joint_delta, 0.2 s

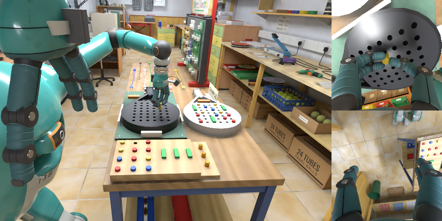R joints 21 139 41 98 -37 105 133, 353 -262 309, 0 0 -100, 0 100 0, 126, tips 0 -75 146, 12 74 147, -12 74 147. L joints 124 98 -90 116 -73 87 -69, 442 337 67, -1 0 -100, -38 -92 0, 6, tips 0 12 129, 12 -10 130, -12 -11 131. Torso joints 383. Base. Camera 485 -477 445, -2 90 -44, 100 4 4

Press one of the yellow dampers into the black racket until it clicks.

L494502498499493494496494t500493496i500505497m500508496
